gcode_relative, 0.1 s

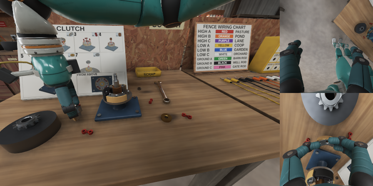R 448 -82 38, 0 -1 -100, 99 -16 1, 24, tips 0 -23 130, 12 12 128, -12 25 133. L 445 356 426, 0 0 -100, 0 -100 0, 126, tips 0 75 145, 12 -74 147, -12 -74 147. Base. Head -46 30. Camera 171 -65 211, 60 -62 -50, -72 -70 0

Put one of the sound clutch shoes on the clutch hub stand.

T1 G91 G1 X-3.3 Y-4.8 Z15.4 A-0.2 B-0.3 C8.2 S9.2
T1 M100 (middle) 0.0 -1.4 -0.9
